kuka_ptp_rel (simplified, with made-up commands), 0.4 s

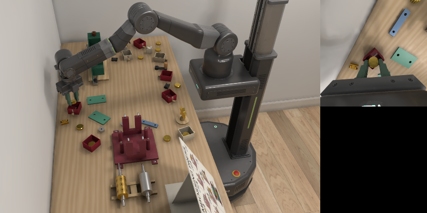R joints -12 72 37 0 71 65, 779 84 62, 0 0 -100, -80 -60 0, 30. Torso joints 487. Base. Camera 628 1318 1097, -15 -73 -67, -98 19 2

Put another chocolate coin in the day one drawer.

PTP_REL {A1 -0.05, A2 1.08, A3 0.30, A4 0.00, A5 -1.37, A6 0.05}
GRIP(27.4)
